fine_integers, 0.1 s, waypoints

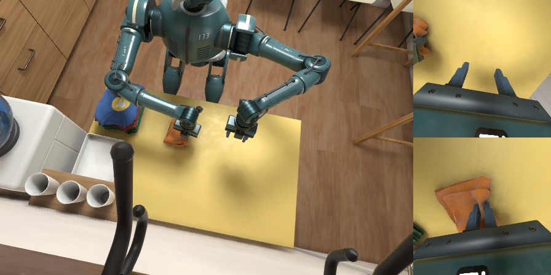R 425 51 783, 0 -10 -100, 16 98 -9, 11. L 435 270 910, 8 0 -100, 9 100 0, 59. Base. Camera 776 159 1796, -33 -1 -94, -19 98 6
42544,5137,78301,2437,31173,-1500,1124,43544,27040,90976,1402,30563,-3,5854,0,0,0

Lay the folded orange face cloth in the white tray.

42669,3113,83324,2299,31172,-1490,572,43614,27032,90944,1403,30569,-4,5854,44,76,0
